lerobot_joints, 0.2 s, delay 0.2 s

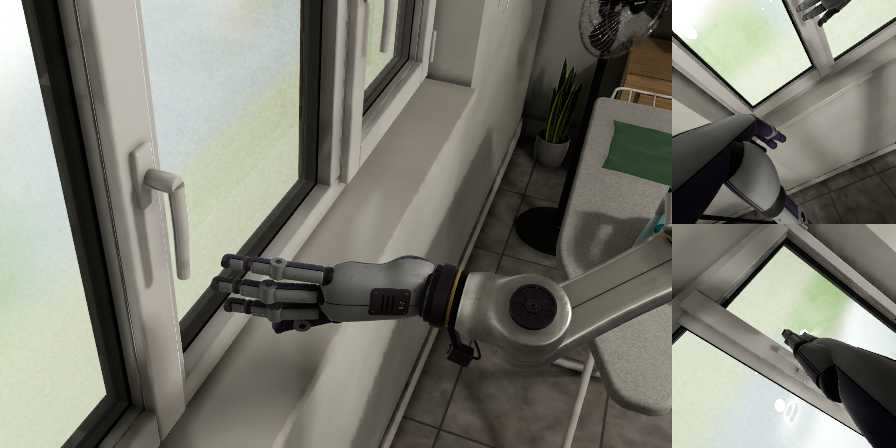R joints -25 24 96 -131 43 33, 667 -147 1290, 72 -69 -4, 69 72 5, 33, tips 62 114 82, 33 158 105, 5 170 111, -22 161 106. L joints -36 -7 106 -40 64 42, 394 212 1186, 0 0 -100, -100 0 0, 106, tips 17 12 136, 28 -115 137, 6 -116 138, -18 -116 134. Camera 510 476 1806, 16 -79 -60, -97 -23 4
{"right_j1.pos": -24.8, "right_j2.pos": 23.5, "right_j3.pos": 95.6, "right_j4.pos": -131.4, "right_j5.pos": 43.4, "right_j6.pos": 32.7, "right_grip.pos": 32, "right_thumb_x.pos": 61.5, "right_thumb_y.pos": 114.1, "right_thumb_z.pos": 82.0, "right_index_x.pos": 33.4, "right_index_y.pos": 158.4, "right_index_z.pos": 105.2, "right_middle_x.pos": 5.5, "right_middle_y.pos": 169.7, "right_middle_z.pos": 110.8, "right_ring_x.pos": -22.3, "right_ring_y.pos": 160.6, "right_ring_z.pos": 106.1, "left_j1.pos": -36.4, "left_j2.pos": -6.6, "left_j3.pos": 106.0, "left_j4.pos": -40.0, "left_j5.pos": 63.9, "left_j6.pos": 42.5, "left_grip.pos": 100, "left_thumb_x.pos": 16.5, "left_thumb_y.pos": 12.1, "left_thumb_z.pos": 135.8, "left_index_x.pos": 28.4, "left_index_y.pos": -114.9, "left_index_z.pos": 137.3, "left_middle_x.pos": 5.5, "left_middle_y.pos": -115.6, "left_middle_z.pos": 137.8, "left_ring_x.pos": -17.6, "left_ring_y.pos": -116.1, "left_ring_z.pos": 133.8}

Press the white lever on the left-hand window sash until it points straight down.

{"done": true}
